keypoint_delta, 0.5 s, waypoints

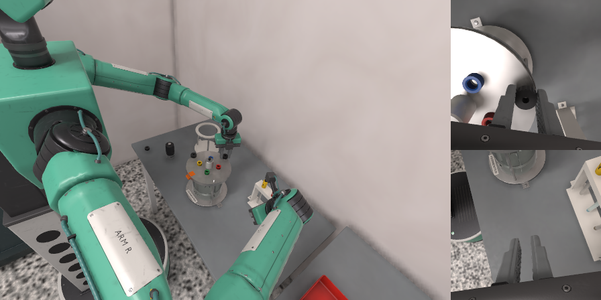R 173 621 388, -24 86 44, 88 0 48, 13. L 81 698 727, 0 100 0, 98 0 21, 25. Base. Camera 895, 8 67 74, 99 -12 0

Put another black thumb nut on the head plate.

R501500500 L499502500491500489513500513 B500500500
